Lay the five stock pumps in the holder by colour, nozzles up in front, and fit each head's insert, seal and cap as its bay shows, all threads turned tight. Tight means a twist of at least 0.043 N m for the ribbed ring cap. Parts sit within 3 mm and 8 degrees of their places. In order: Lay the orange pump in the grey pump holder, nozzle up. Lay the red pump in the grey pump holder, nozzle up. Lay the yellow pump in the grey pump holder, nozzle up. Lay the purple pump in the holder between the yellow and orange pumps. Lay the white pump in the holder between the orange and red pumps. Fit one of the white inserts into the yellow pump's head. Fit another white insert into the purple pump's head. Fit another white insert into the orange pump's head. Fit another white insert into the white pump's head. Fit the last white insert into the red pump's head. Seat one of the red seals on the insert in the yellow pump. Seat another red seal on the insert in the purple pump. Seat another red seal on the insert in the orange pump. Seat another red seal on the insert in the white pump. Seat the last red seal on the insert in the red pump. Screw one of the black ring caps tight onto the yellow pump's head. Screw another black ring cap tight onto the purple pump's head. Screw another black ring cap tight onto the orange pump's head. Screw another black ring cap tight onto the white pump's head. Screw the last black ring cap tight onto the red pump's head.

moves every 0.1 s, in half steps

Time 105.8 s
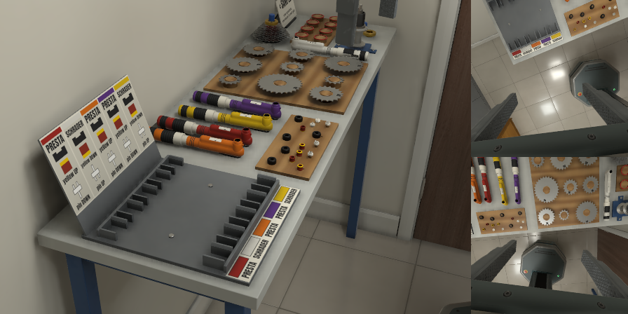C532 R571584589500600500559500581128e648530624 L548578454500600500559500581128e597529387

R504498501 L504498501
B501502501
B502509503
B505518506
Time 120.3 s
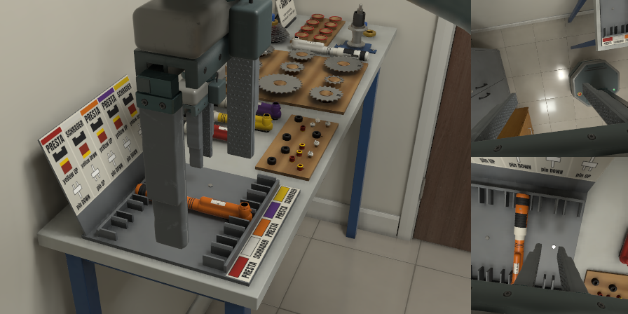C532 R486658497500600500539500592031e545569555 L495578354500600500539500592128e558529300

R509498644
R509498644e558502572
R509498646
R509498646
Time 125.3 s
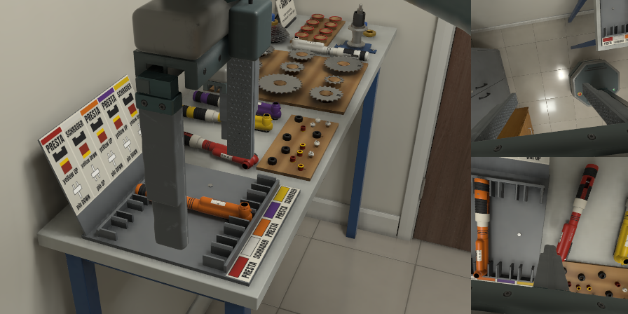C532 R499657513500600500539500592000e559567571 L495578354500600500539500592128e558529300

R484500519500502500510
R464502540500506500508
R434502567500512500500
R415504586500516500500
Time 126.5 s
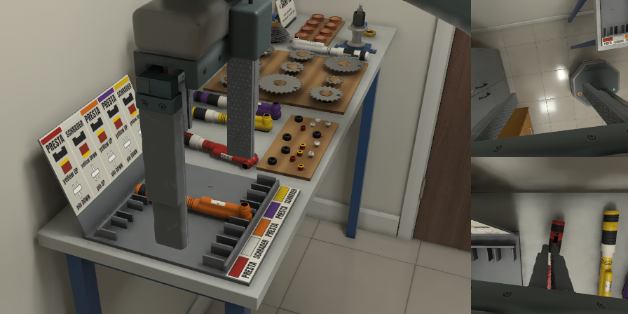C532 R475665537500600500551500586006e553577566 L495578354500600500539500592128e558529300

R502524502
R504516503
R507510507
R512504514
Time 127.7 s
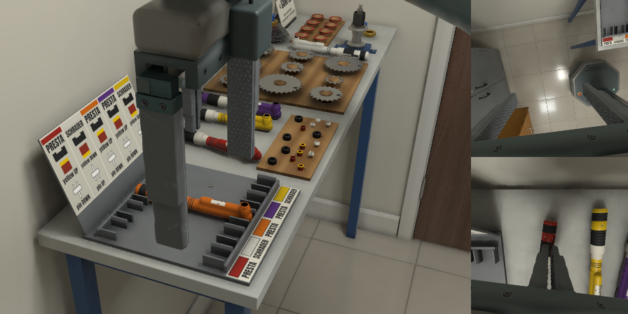C532 R479669544500600500551500586006e558579572 L495578354500600500539500592128e558529300

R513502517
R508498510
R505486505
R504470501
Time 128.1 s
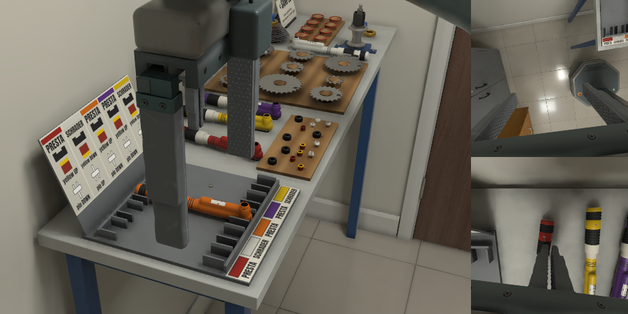C532 R481669546500600500551500586006e559579573 L495578354500600500539500592128e558529300

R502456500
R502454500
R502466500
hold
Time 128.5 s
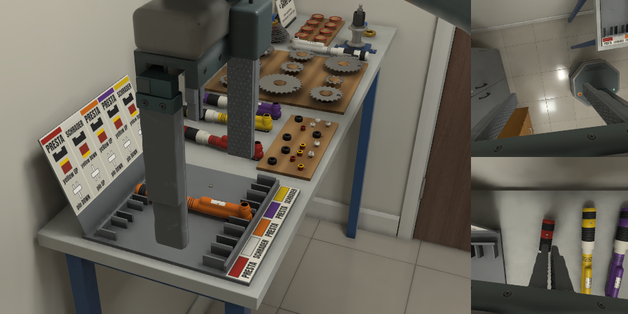C532 R481662546500600500551500586006e560576573 L495578354500600500539500592128e558529300

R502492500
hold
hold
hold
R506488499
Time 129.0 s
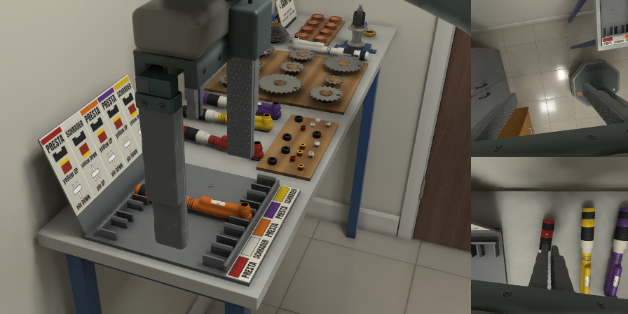C532 R481662546500600500551500586006e560575573 L495578354500600500539500592128e558529300

R511478496500500500525
R521476488
R537480476
R558488460e521478516
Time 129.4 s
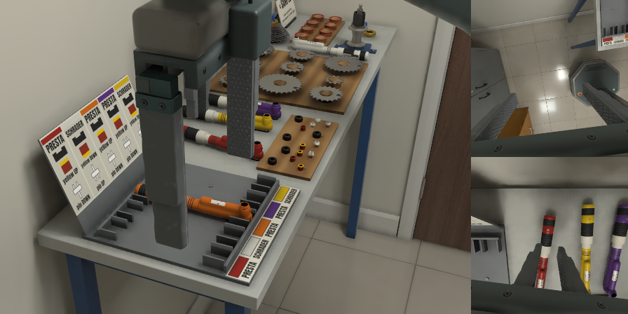C532 R483659544500600500551500586031e561573574 L495578354500600500539500592128e558529300

R575494447
R571506448
R556514460
R537516478
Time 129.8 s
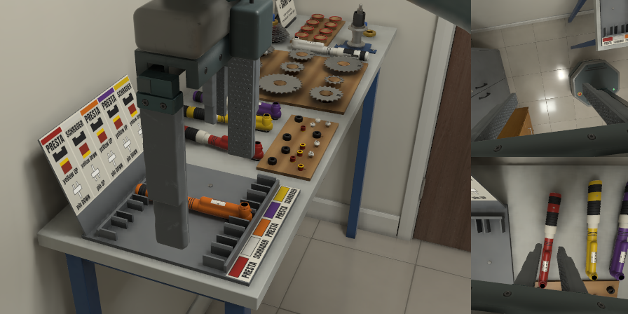C532 R493659537499600500551500586031e565571577 L495578354500600500539500592128e558529300

R518510489
hold
R504500499
hold
hold
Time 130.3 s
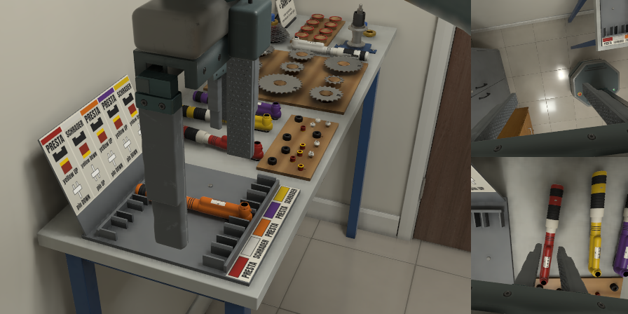C532 R495661535500600500551500586031e566571578 L495578354500600500539500592128e558529300

R502512500
R502528498
R502546498500498500500
R502556498
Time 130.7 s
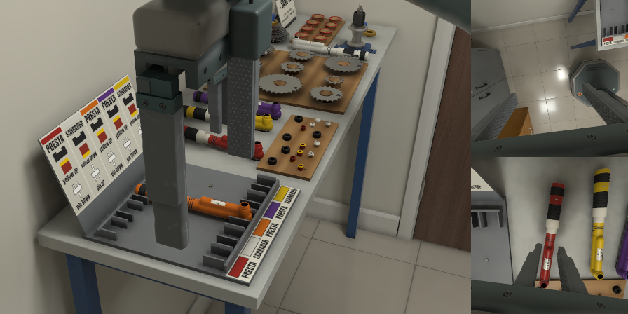C532 R495664535500600500551500586031e565573578 L495578354500600500539500592128e558529300

R502554500
R502544500
R502530500
R504520501
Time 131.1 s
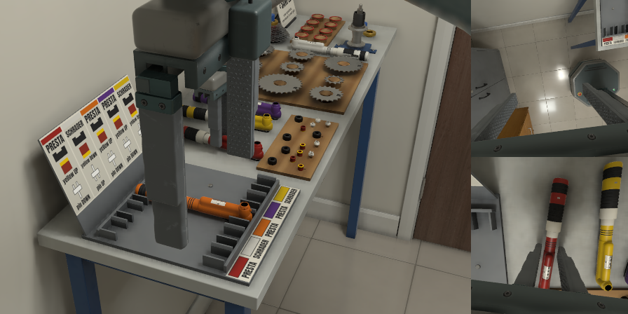C532 R495672535500600500550500586031e564578577 L495578354500600500539500592128e558529300

hold
hold
hold
R502498502500500500469
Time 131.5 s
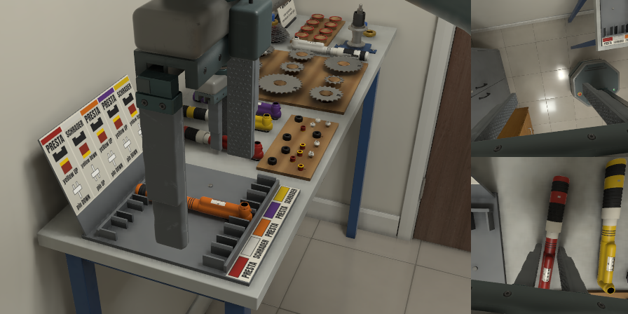C532 R495673535500600500551500586031e564579577 L495578354500600500539500592128e558529300

hold
R502498500
hold
R502494500
R502474500
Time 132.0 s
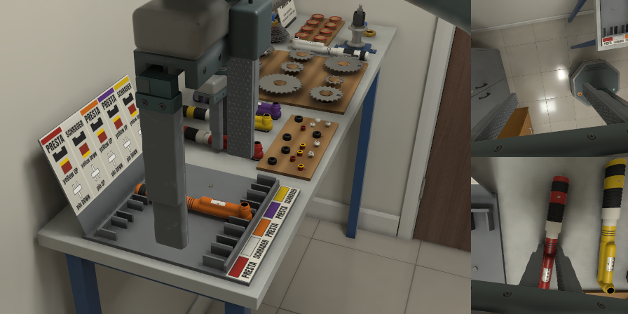C532 R495673535500600500550500586022e564579577 L495578354500600500539500592128e558529300

R504450499e506468501
R505422493
R512408478500498500500
R521420443500492500500
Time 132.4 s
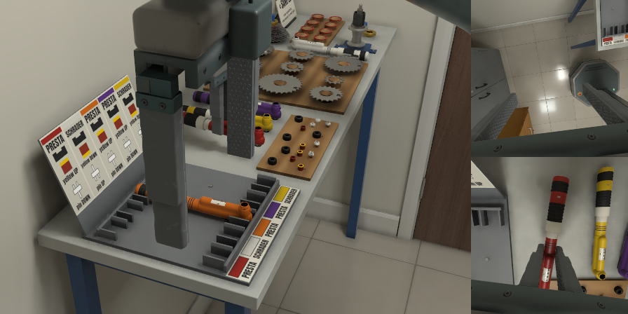C532 R496662533500600500550500587022e565573578 L495578354500600500539500592128e558529300

R530442406500486500500
R525468377500484500500
R513486364500486500500e442484440
R490494360498490500500e425492421
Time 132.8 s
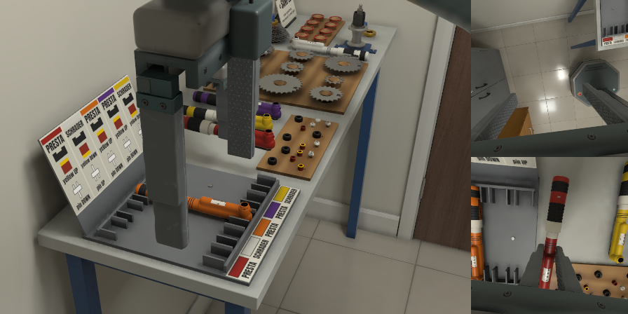C532 R499657515500600501543500590022e560568572 L495578354500600500539500592128e558529300

R471496360498492500500e418498407
R457496360e416502397
R453498361e419506391
R451498362500498502500e424508386
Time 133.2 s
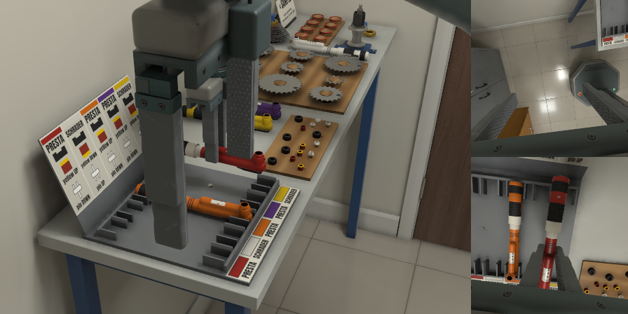C532 R492657493501600500541500591022e547567557 L495578354500600500539500592128e558529300

R449498362500498502500e429510381
R449496362500496502500
R449496362
R451498362
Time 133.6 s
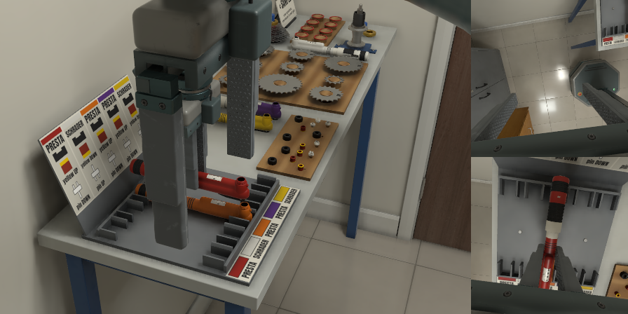C532 R483657471501600500539499592022e536569538 L495578354500600500539500592128e558529300

R452498367500498502500
R459504384
R467510406
R479526437500498502500
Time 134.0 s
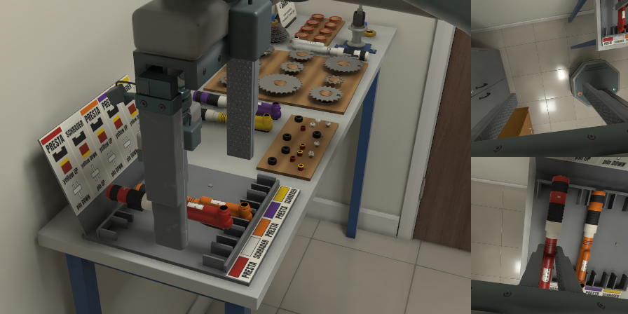C532 R476658453501600500539499592022e530572519 L495578354500600500539500592128e558529300

R489534463
R495530483
hold
hold
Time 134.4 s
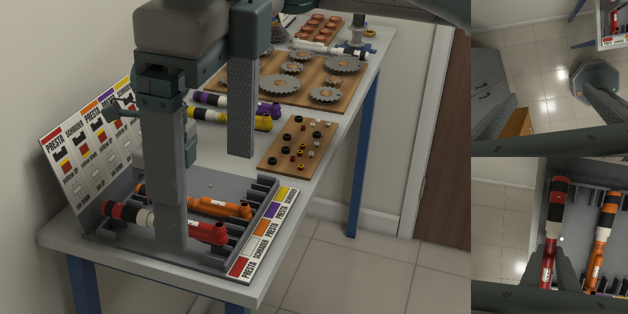C532 R475662449500600500538500592022e528576513 L495578354500600500539500592128e558529300

hold
hold
R504508501
R504516501
R504526501
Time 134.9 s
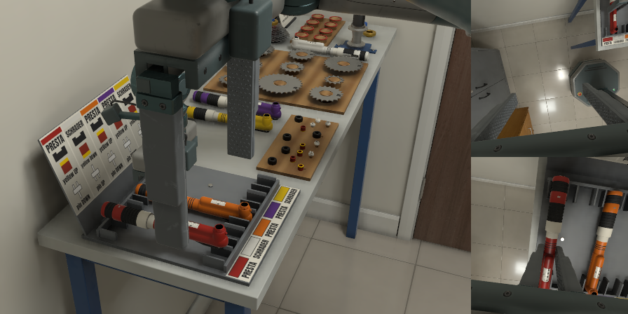C532 R475664449500600500538500592022e528577513 L495578354500600500539500592128e558529300

R504530501
R504532501
R504530503
R502522502
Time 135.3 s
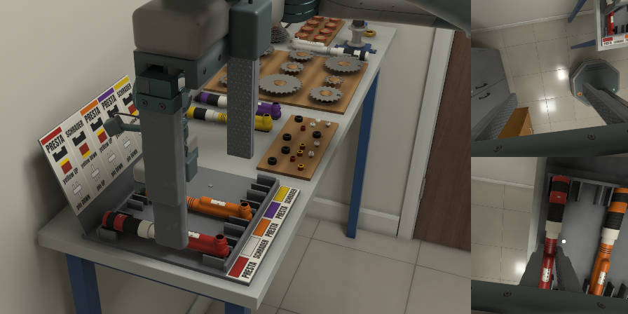C532 R475669449500600500538500592022e528580513 L495578354500600500539500592128e558529300

R502516502
R502510500
hold
hold
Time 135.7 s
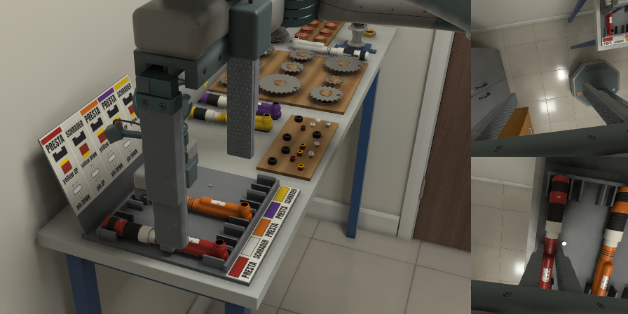C532 R475671449500600500538500592022e528582513 L495578354500600500539500592128e558529300

hold
R502500500500500502510
R502500500500500502509
hold
hold
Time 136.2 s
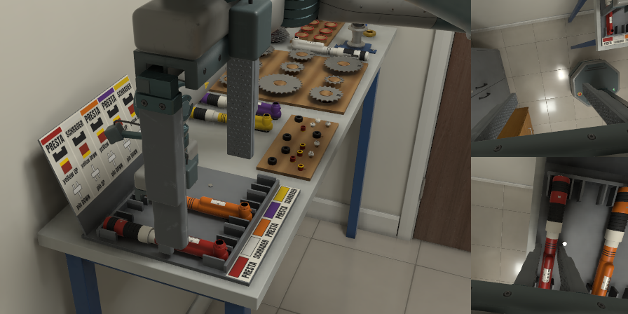C532 R475672449500600500538500592031e528582513 L495578354500600500539500592128e558529300

R504482503
R504458503
R506436511e504458509
R509422528
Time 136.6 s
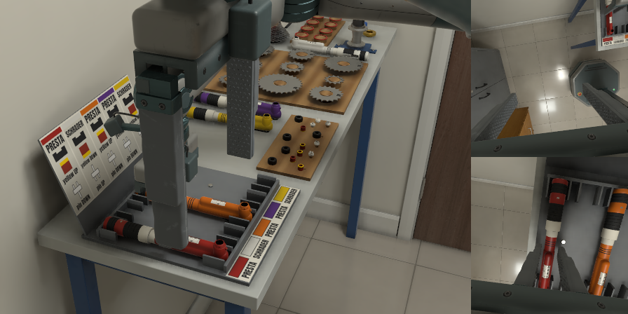C532 R475667449499600500538500592031e528579514 L495578354500600500539500592128e558529300

R515430560
R525452596
R531474628
R534488645498498498500
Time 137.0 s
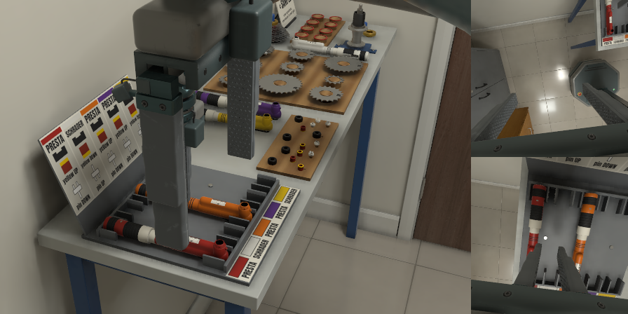C532 R478658462499600500538500592031e532572526 L495578354500600500539500592128e558529300

R537494651
R537498651500498498500e555490620
R539498652
R537498651
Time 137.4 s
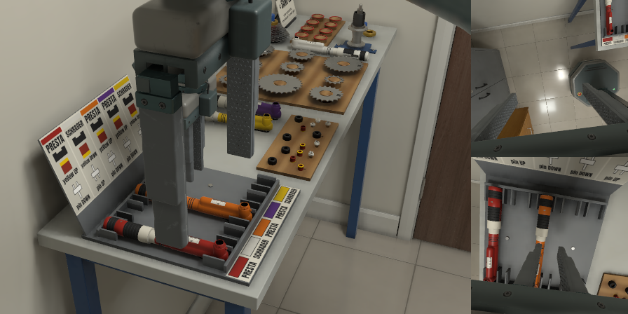C532 R483658485499600500537501593031e540570546 L495578354500600500539500592128e558529300

R539498652
R536498653500498500500
R536498653e574500595
R536500653
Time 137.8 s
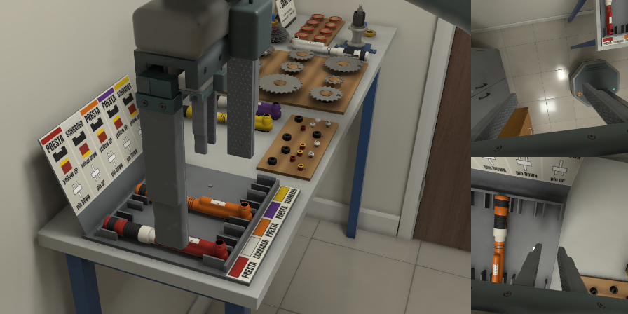C532 R488658509499600500536501593031e552570564 L495578354500600500539500592128e558529300

R537498651
R539500652500498498500
R537498651
R537500651e579506566
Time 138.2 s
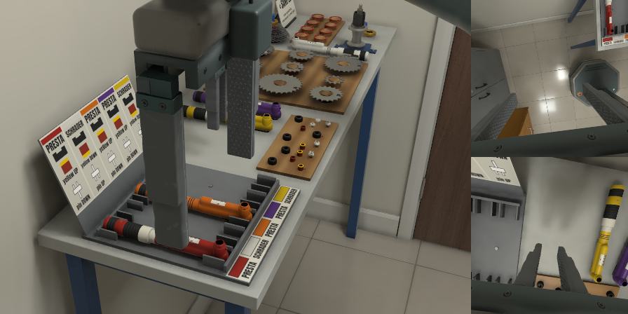C532 R494658533500600499535501593031e565571577 L495578354500600500539500592128e558529300

R536500645502498500500e573504556
R532500634
R530506613
R524514590
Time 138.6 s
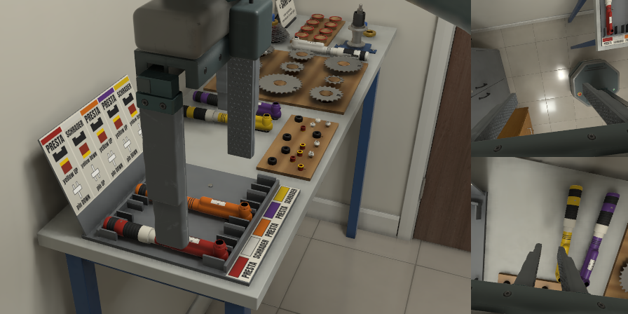C532 R498658553500600500535500594031e576572586 L495578354500600500539500592128e558529300

R517518562
hold
R505506515
hold
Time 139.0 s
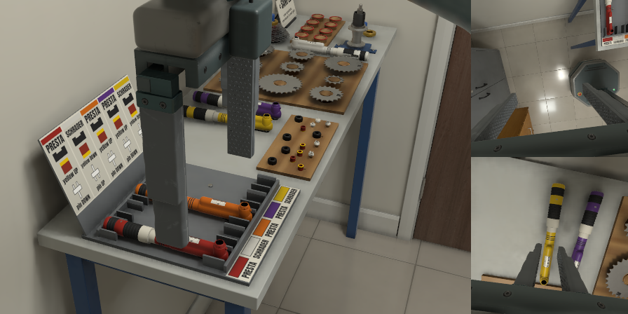C532 R500661562500600500535500594031e579574588 L495578354500600500539500592128e558529300

hold
hold
R500510500
R500526500
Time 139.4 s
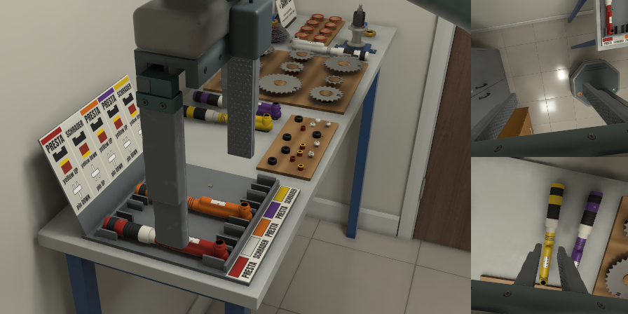C532 R500662563500600500535500594031e579574588 L495578354500600500539500592128e558529300

R500544500
R500554500
R502554500
R502544500
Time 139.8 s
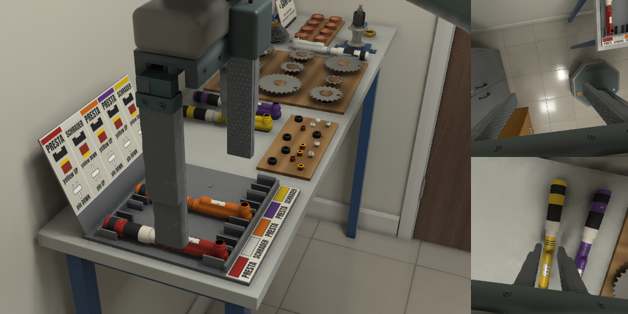C532 R500670563500600500535500594031e578578588 L495578354500600500539500592128e558529300

R502530500
R502518498
hold
R502504500
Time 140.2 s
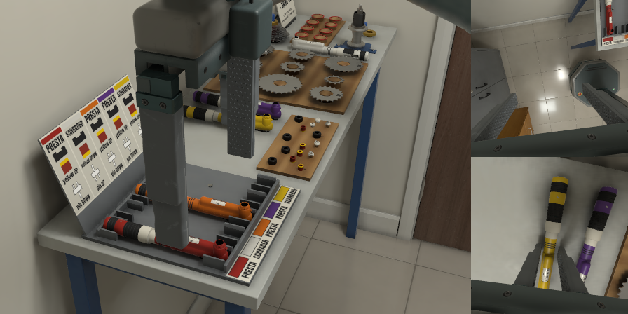C532 R500673562500600500535500594031e578580588 L495578354500600500539500592128e558529300

hold
R502500500500500500469
hold
hold
hold
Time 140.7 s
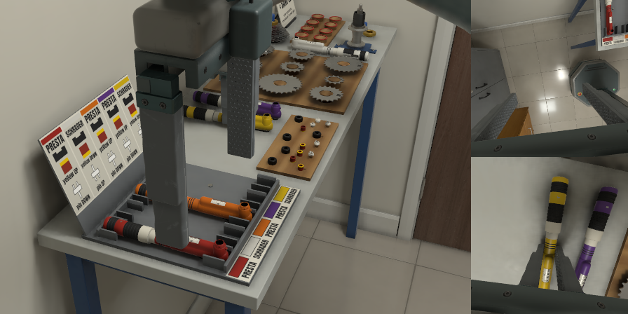C532 R500673563500600500535500594022e578581588 L495578354500600500539500592128e558529300

R502494500
R502474500e498482498
R502448498
R502418488
R504406470
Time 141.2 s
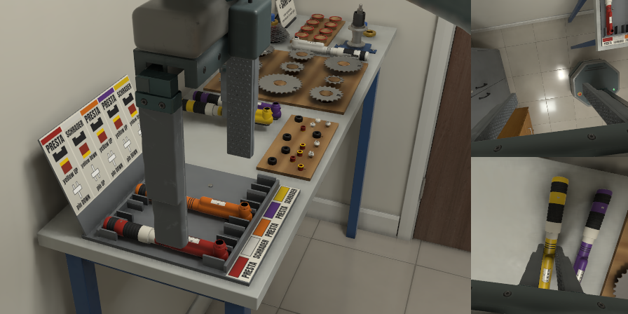C532 R500667562500600500535500594022e578577588 L495578354500600500539500592128e558529300

R505420432
R505446395498502500500
R507472367e454472465
R507488353
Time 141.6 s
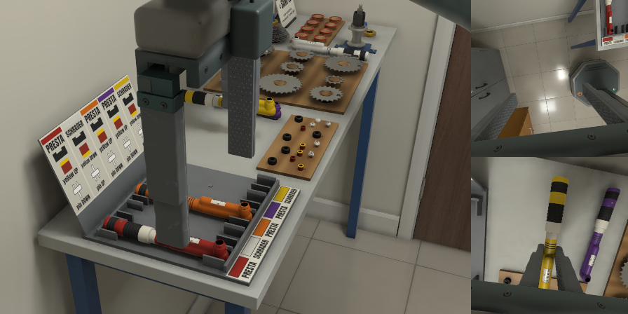C532 R500657549500600500535500594022e575571585 L495578354500600500539500592128e558529300

R507494347500502500500
R505496344
R501496345500504500500
R494498348e420494426
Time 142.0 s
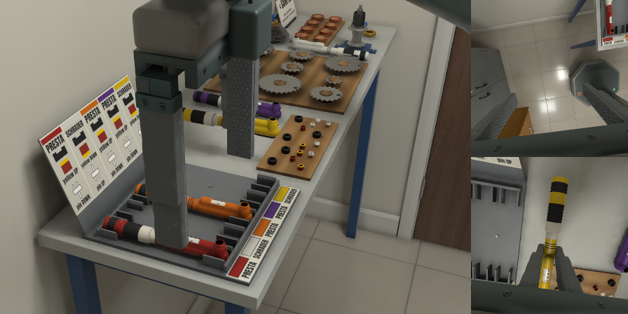C532 R500657524500600501537499593022e564568576 L495578354500600500539500592128e558529300

R484504359e421498422
R478510378498502502500e427504423
R480524413
R488536447
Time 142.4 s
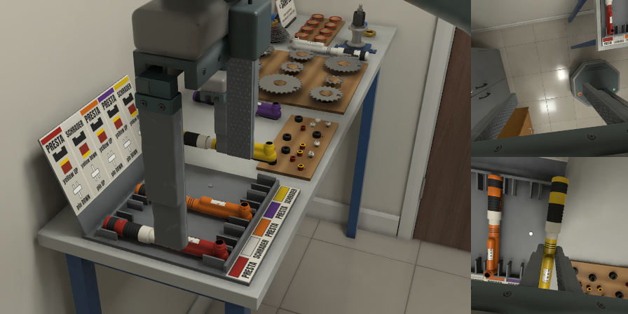C532 R497658504500600500538500593022e553568565 L495578354500600500539500592128e558529300

R496532477
hold
R502506498
R502500498500500500500
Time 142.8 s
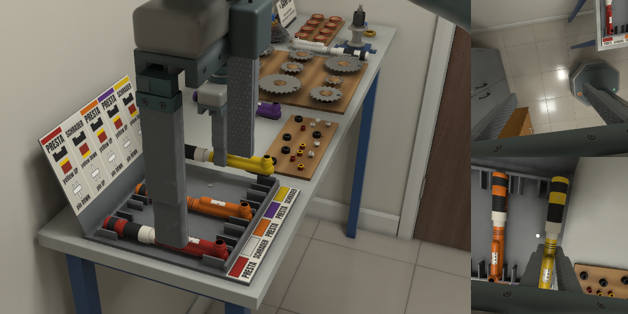C532 R497663501500600500538500592022e551571563 L495578354500600500539500592128e558529300

hold
hold
R502506502
R502516502
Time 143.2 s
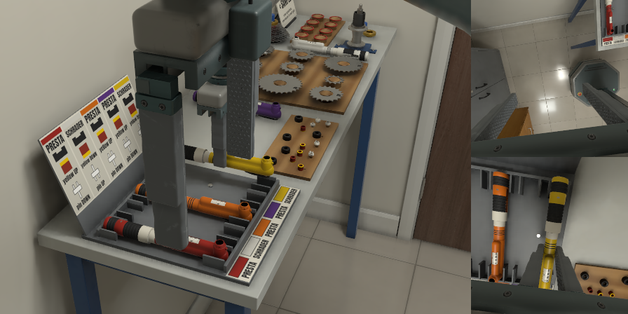C532 R496663501500600500538500592022e550571562 L495578354500600500539500592128e558529300

R502526502
R502530500
R502530500
R502528500
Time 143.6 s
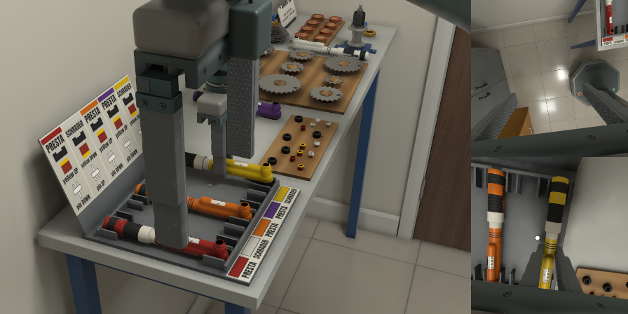C532 R496668501500600500538500592022e550574562 L495578354500600500539500592128e558529300

R502522502
R504518503
hold
hold
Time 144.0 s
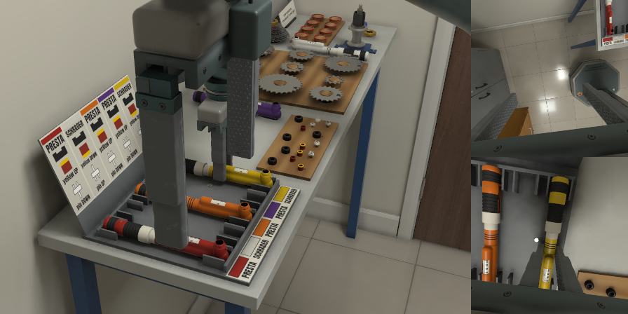C532 R496671501500600500538500592022e549576562 L495578354500600500539500592128e558529300

R502500500
hold
hold
R502500500500500500510
R502500500500500500509
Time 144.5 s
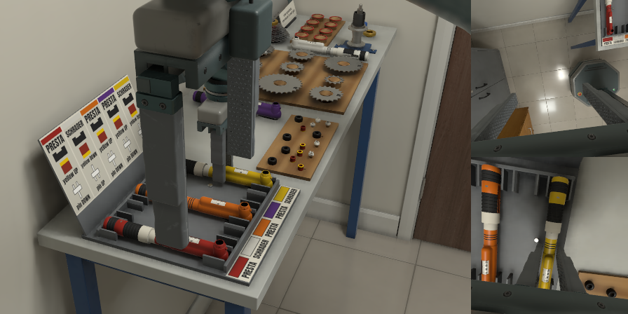C532 R496671501500600500538500592032e549576562 L495578354500600500539500592128e558529300

hold
hold
R504484501
R504460501
